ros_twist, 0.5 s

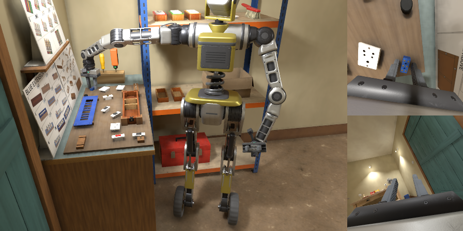R -292 -202 781, -84 22 49, 12 97 -22, 40. L 86 758 869, 1 0 -100, 10 99 0, 33. Base. Camera -1372 -40 1504, 87 17 -47, 19 -98 -1

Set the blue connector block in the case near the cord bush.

right_twist: {linear: {x: 0.000, y: 0.000, z: 0.000}, angular: {x: 0.00, y: 0.00, z: 0.00}}
right_gripper: {position: 0.040}
left_twist: {linear: {x: 0.004, y: -0.007, z: 0.014}, angular: {x: 0.00, y: 0.00, z: 0.00}}
left_gripper: {position: 0.000}
cmd_vel: {linear: {x: 0.000, y: 0.000}, angular: {z: 0.000}}
